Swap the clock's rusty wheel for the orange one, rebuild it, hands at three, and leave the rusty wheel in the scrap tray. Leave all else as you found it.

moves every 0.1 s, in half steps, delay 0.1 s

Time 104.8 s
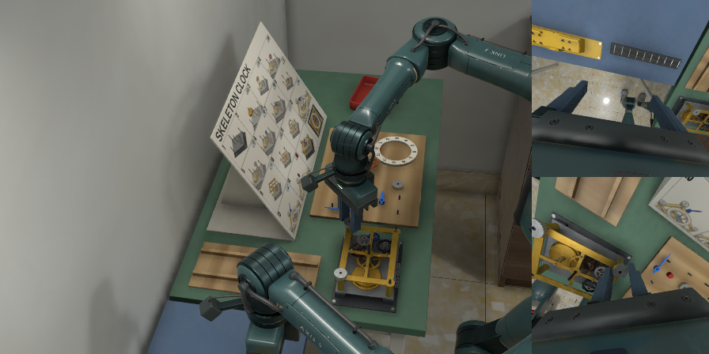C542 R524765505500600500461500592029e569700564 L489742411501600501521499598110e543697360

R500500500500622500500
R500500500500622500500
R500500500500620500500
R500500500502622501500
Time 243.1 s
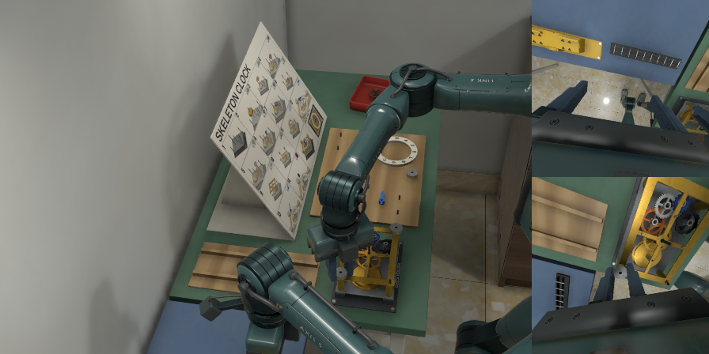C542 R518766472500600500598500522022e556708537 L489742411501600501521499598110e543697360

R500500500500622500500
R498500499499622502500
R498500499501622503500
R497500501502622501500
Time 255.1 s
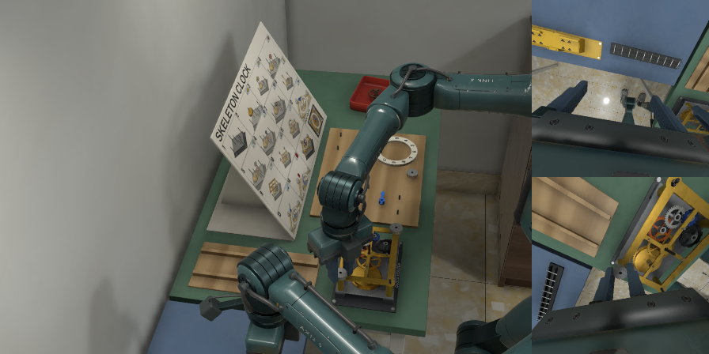C542 R518766472500600500595500530022e556708537 L489742411501600501521499598110e543697360

R499500497502622501500
R499500497499622502500
R498500499499622502500
R498500499501624503500
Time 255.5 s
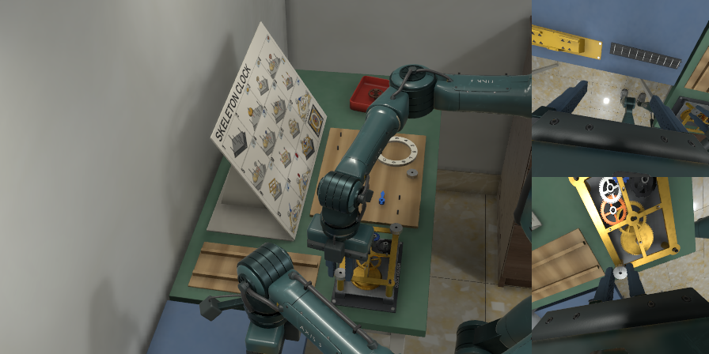C542 R518766472501600500589499454022e556708537 L489742411501600501521499598110e543697360

R498500499502622501500
R498500499502622501500
R498500499502622501500
R498500499501622503500
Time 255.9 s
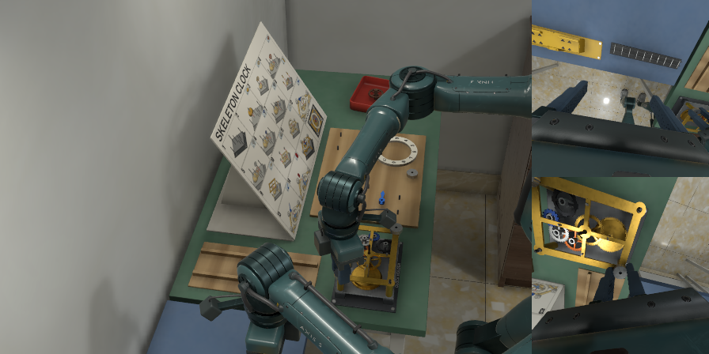C542 R518766472501600500519500402022e556709537 L489742411501600501521499598110e543697360

R498500499501622503500
R498500499502622501500
R498500499502622501500
R497500501502618501500
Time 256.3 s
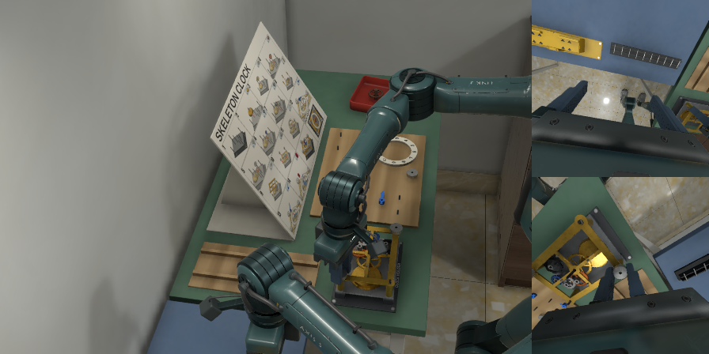C542 R518766472500600500435500424022e556710537 L489742411501600501521499598110e543697360

R497500501500590500500
R497500501500560500500
R497500501500544500500
R498500499500542500500
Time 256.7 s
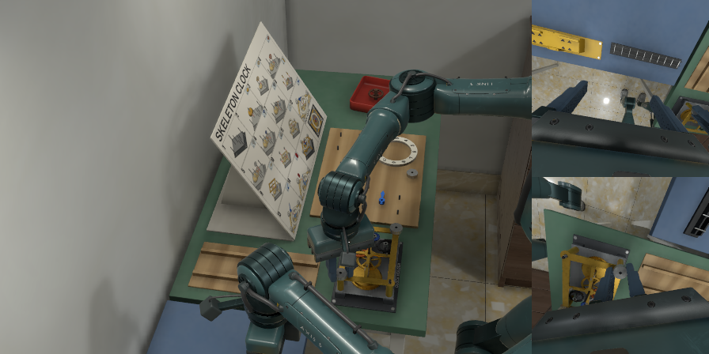C542 R518766472500600500404500473022e556711537 L489742411501600501521499598110e543697360

R500500500500542500500
R499500502500538500500
R499500502500524500500
hold
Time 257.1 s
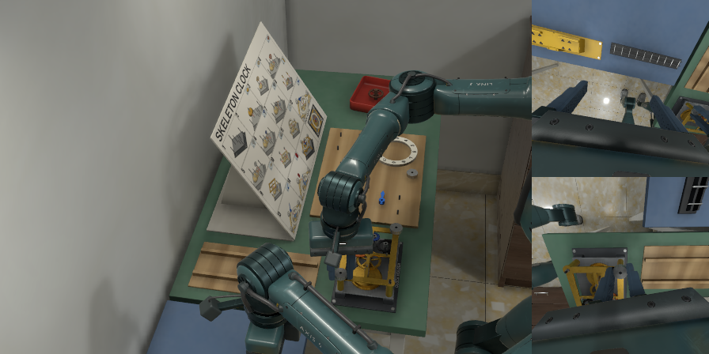C542 R518766472500600500400500500022e556712537 L489742411501600501521499598110e543697360

hold
R500500500500502500510
R500500500500502500507
hold
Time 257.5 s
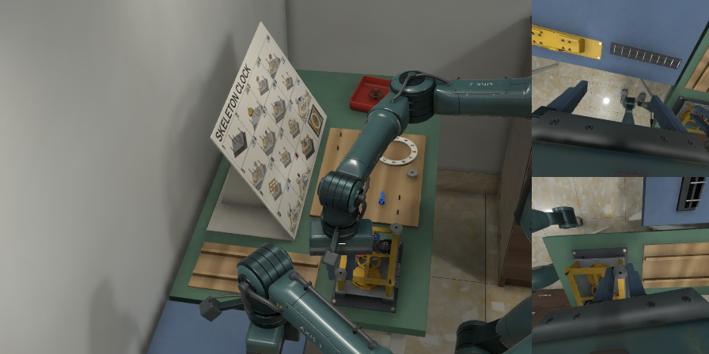C542 R518766472500600500400500502027e556712537 L489742411501600501521499598110e543697360

R500500500
R500496500
R499478502
R500460507500494500500
R505460529500470500500
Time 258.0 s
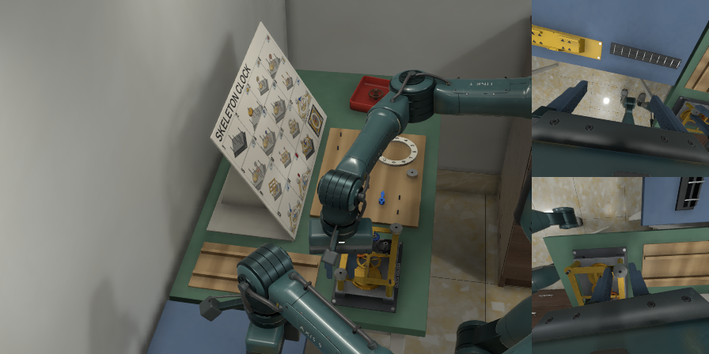C542 R517763473500600499400500502029e556710538 L489742411501600501521499598110e543697360

R510472556500442500500
R513488577500418500500
R515500585500404500500
R517510591501398498500
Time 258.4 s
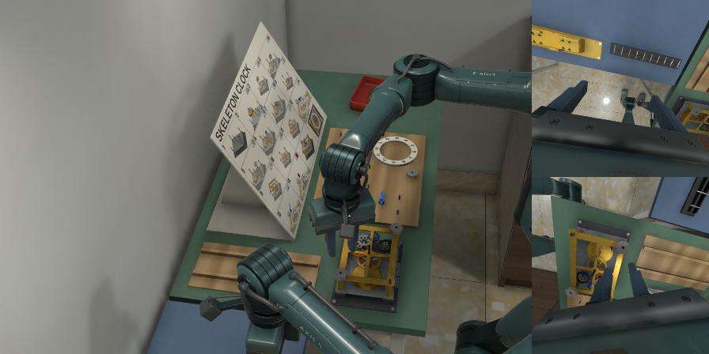C542 R519758485500600500410499457029e561708551 L489742411501600501521499598110e543697360

R517512598501396498500
R517510600498396499500
R517510600498396499500
R517510598500396500500
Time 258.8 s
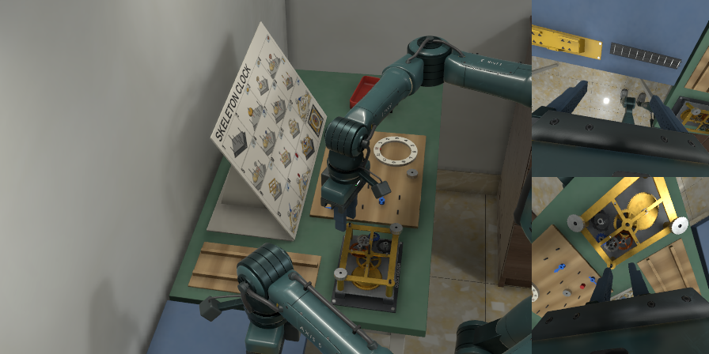C542 R522760504500600500456500410029e569708563 L489742411501600501521499598110e543697360

R517512598500396500500
R517510598501396498500
R517512598501396498500
R517514598500396500500
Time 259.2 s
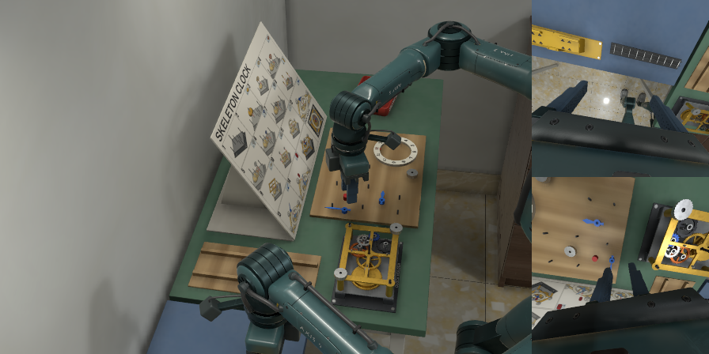C542 R526762527500600500539500408029e584708578 L489742411501600501521499598110e543697360

R517520598500396500500
R514532587500396500500e550502529
R511546568500398500500e535502519
R507546542500414500500e518506509
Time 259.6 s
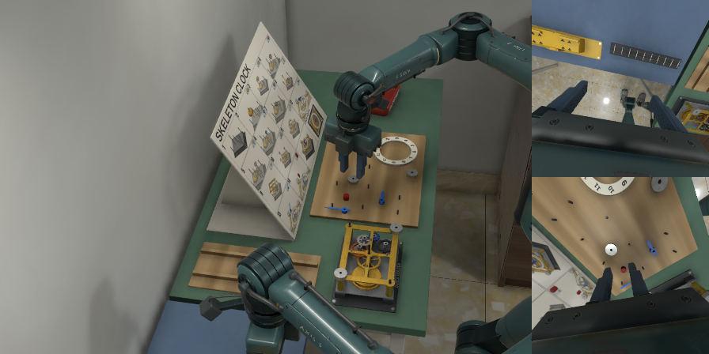C542 R529768547500600500592500460029e595709585 L489742411501600501521499598110e543697360

R502536515500436500500e508512503
R499520502500464500500
hold
hold
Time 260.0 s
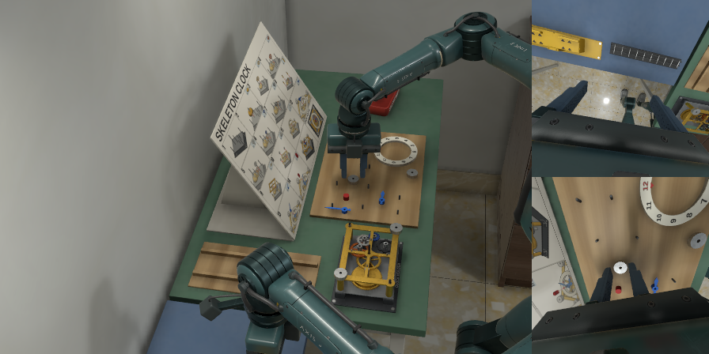C542 R529775551500600500600500498029e595711585 L489742411501600501521499598110e543697360

hold
R501510498
R501518498
R501520498
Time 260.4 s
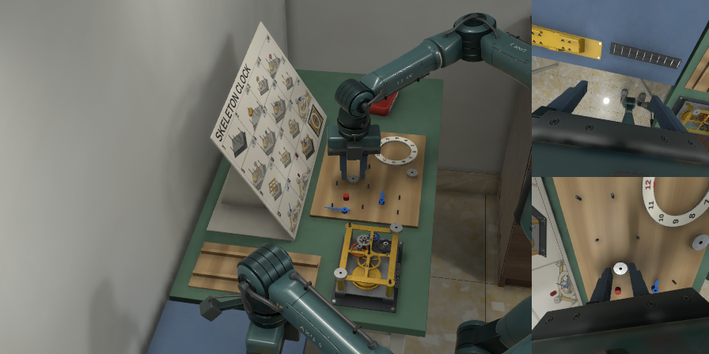C542 R529777550500600500600500498029e595711585 L489742411501600501521499598110e543697360

R500512500
R500506500
hold
R500500500500500500471
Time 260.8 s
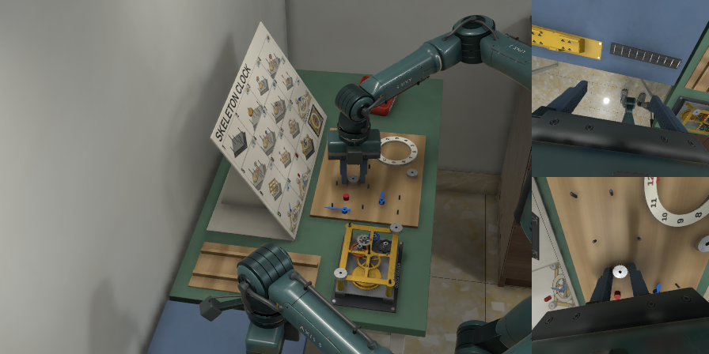C542 R529778550500600500600500498029e595712585 L489742411501600501521499598110e543697360

R500500500
hold
hold
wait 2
R500478500500476500500
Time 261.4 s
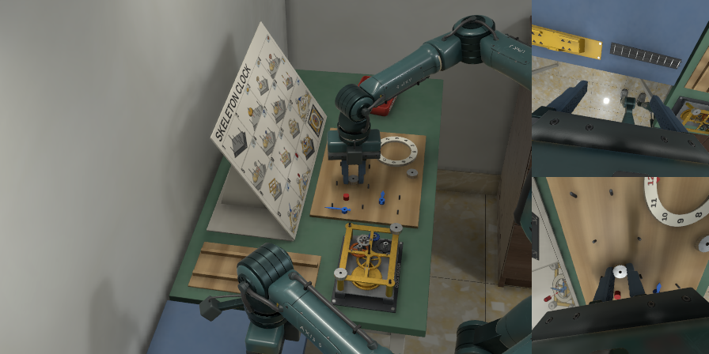C542 R529778550500600500600500498022e595712585 L489742411501600501521499598110e543697360

R500456496500450500500
R503442473500434500500
R506440445500424500500
R509452418500420500500
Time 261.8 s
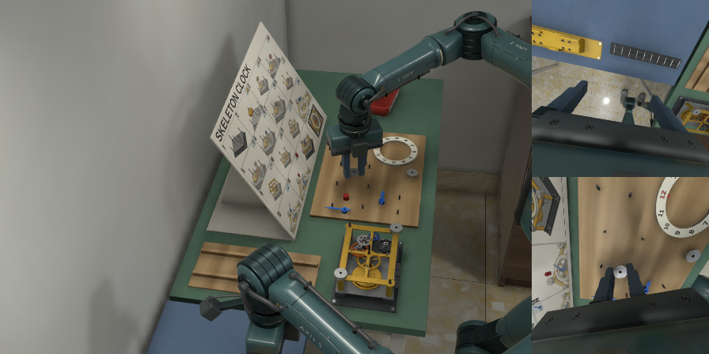C542 R530771548500600500596500528022e595709585 L489742411501600501521499598110e543697360

R510468405498418499500
R511478396499418497500
R512482394500420500500e445488463
R512482394500420500500
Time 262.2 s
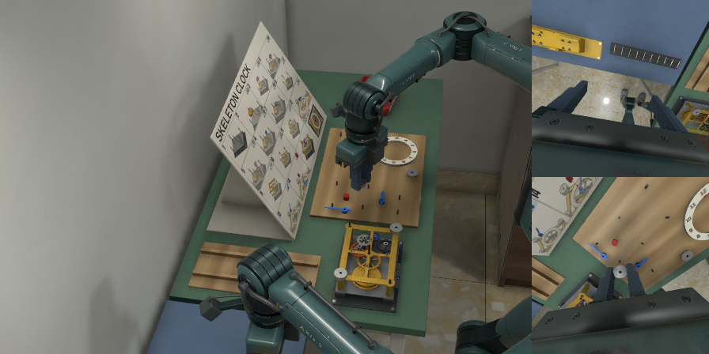C542 R532763529500600500563500578022e587707581 L489742411501600501521499598110e543697360

R512482394498418499500
R512482394498418499500
R512482394498418499500
R512482394500420500500
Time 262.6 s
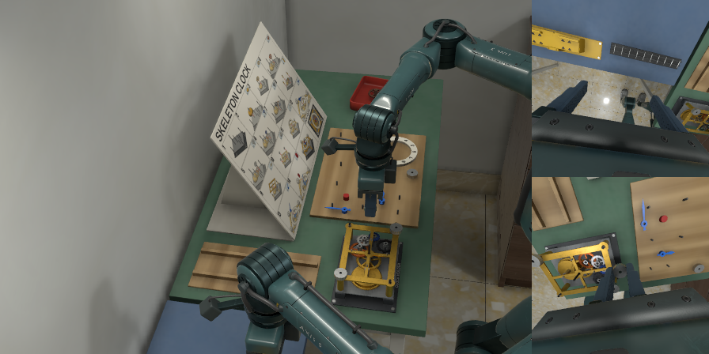C542 R536758503500600500500500600022e571705567 L489742411501600501521499598110e543697360

R510482393500420500500
R511484396498418499500
R510490400498418499500
R510508412497418501500
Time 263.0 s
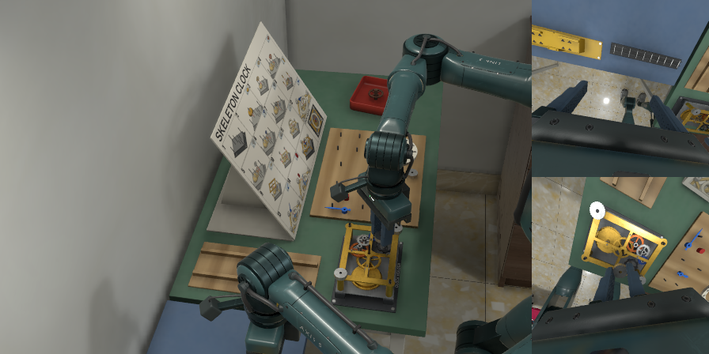C542 R538755481500600500443500582022e561703550 L489742411501600501521499598110e543697360

R508528427499422502500
R506538457500434500500
R502534482500450500500
R500520500498474499500
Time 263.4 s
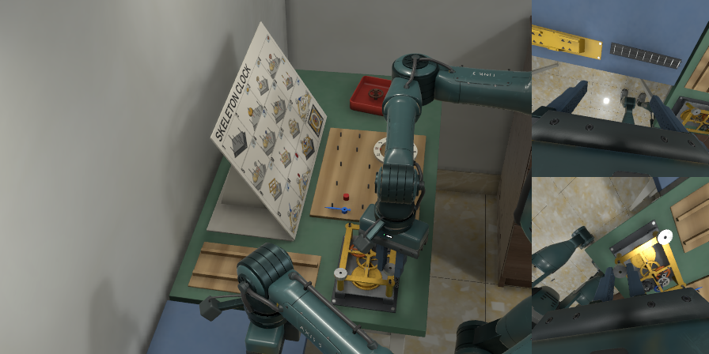C542 R540760468500600500411500546022e557706541 L489742411501600501521499598110e543697360

hold
hold
hold
R500500500500500500500
R501502498500498500500
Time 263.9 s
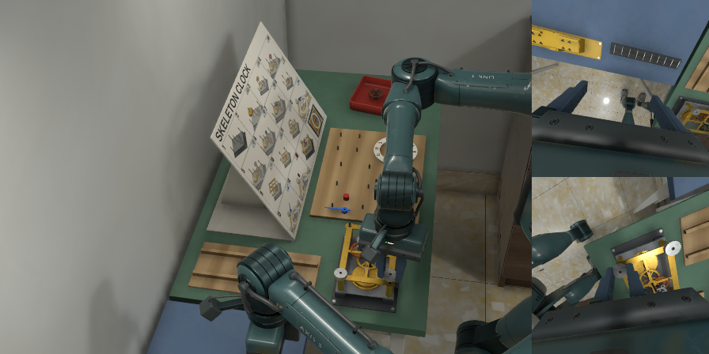C542 R540762468500600500406500535022e557707542 L489742411501600501521499598110e543697360

R503504499
R502506501
R499508502
R500508500
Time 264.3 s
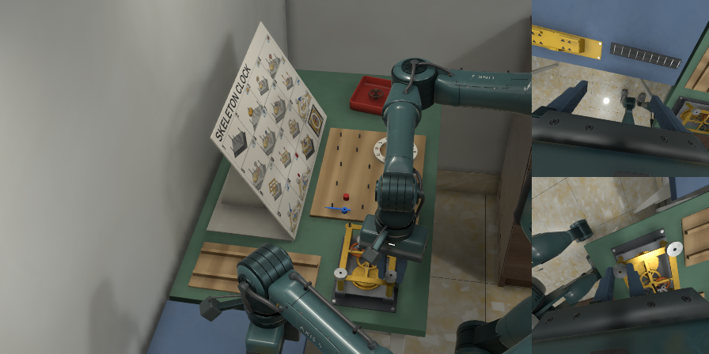C542 R540763468500600500406500534022e557708542 L489742411501600501521499598110e543697360

R500508500
R500508500
R500508500
hold
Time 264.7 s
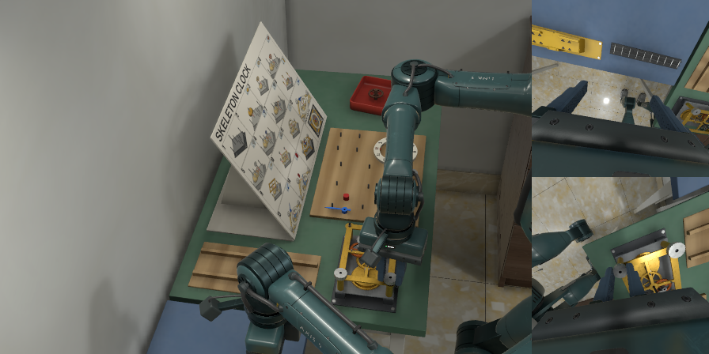C542 R540765468500600500406500535022e557709542 L489742411501600501521499598110e543697360

hold
R502502501502548501500
R503502499502598501500
R501502498502622501500
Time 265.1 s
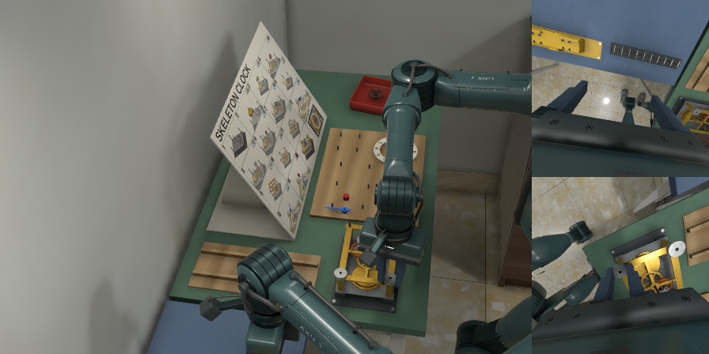C542 R540765468500600500411500546022e557709542 L489742411501600501521499598110e543697360

R501502498500624500500
R500502500500624500500
R500502500502622501500
R500502500502622501500
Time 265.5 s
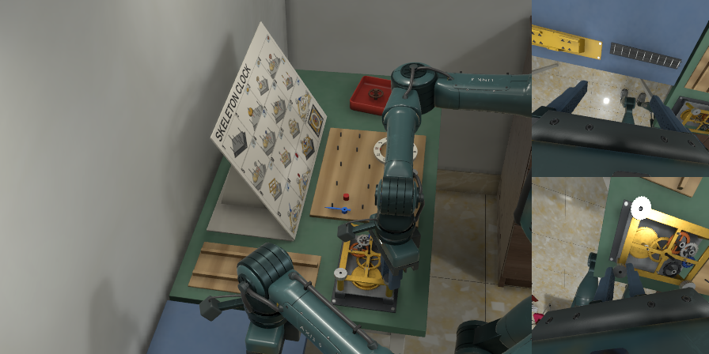C542 R540765468500600500480500598022e557710541 L489742411501600501521499598110e543697360

R500502500500624500500
R500502500500624500500
R500502500502622501500
R500502500502622501500
